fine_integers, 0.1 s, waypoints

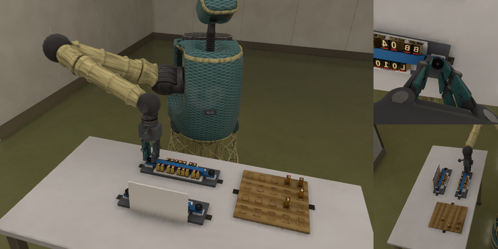R 508 -269 935, 0 0 -100, -42 -91 0, 25. Base. Camera 1622 -179 1703, -87 4 -49, 3 100 2
50754,-26865,93505,-30650,6712,-65,2536,0,0,0

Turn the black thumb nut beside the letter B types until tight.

50790,-27844,93524,-30999,-4777,-114,3127,15,5,8
